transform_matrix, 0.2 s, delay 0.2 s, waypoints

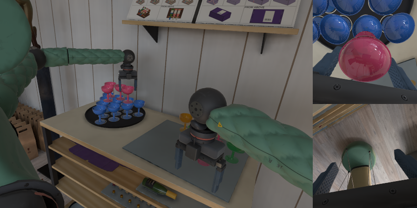R 482 -203 235, 0 0 -100, 0 -100 0, 110. L 845 559 223, 0 0 -100, 88 -47 0, 87. Base. Camera 81 -407 611, 68 63 -37, 69 -72 6
right matrix: 1.000 0.000 -0.002 0.482 0.000 -1.000 -0.002 -0.203 -0.002 0.002 -1.000 0.235; gripper: 0.110
left matrix: 0.473 0.881 0.003 0.845 0.881 -0.473 -0.002 0.559 0.000 0.003 -1.000 0.223; gripper: 0.087
base: 0.000 0.000 0.000

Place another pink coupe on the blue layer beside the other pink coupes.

right matrix: 1.000 0.000 -0.001 0.482 0.000 -1.000 -0.001 -0.204 -0.001 0.001 -1.000 0.235
left matrix: 0.452 0.892 0.001 0.819 0.892 -0.452 -0.003 0.623 -0.002 0.002 -1.000 0.221; gripper: 0.083
